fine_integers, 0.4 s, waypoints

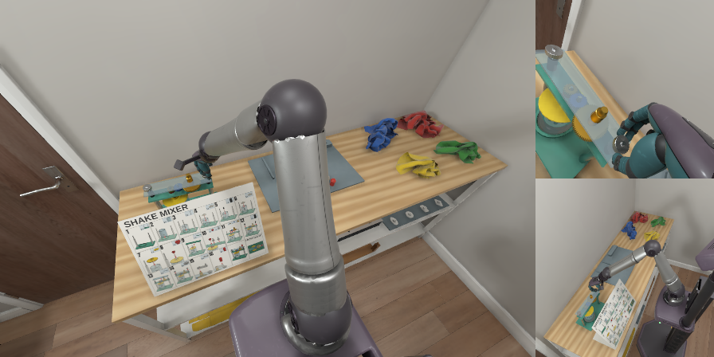R 617 135 224, -1 -2 -100, 96 29 -1, 24, tips 15 27 124, 24 66 126, 6 67 125, -10 40 66, -21 39 59. Base. Camera 15 125 833, 61 -25 -75, -37 -93 0
61704,13488,22354,18694,25161,-303,2444,1496,2717,12427,2380,6625,12592,639,6698,12497,-988,4016,6605,-2101,3876,5922,0,0,0

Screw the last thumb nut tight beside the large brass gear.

61803,13375,22594,16744,26508,9,1902,1502,2953,12436,2348,6423,12482,639,6114,12502,-989,4019,6631,-2064,3874,5914,-1,10,-1
